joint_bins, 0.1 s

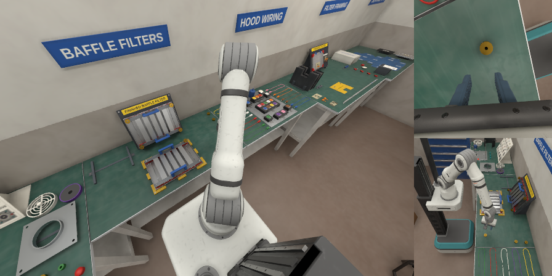R joints 41 37 117 1 27 -114, 413 -304 73, 0 1 -100, -96 29 0, 39. Torso joints 543. Base. Camera -12 107 769, 53 -36 -77, -56 -83 0

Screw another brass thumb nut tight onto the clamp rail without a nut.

132 130 126 127 128 119 91 128 128 128 128
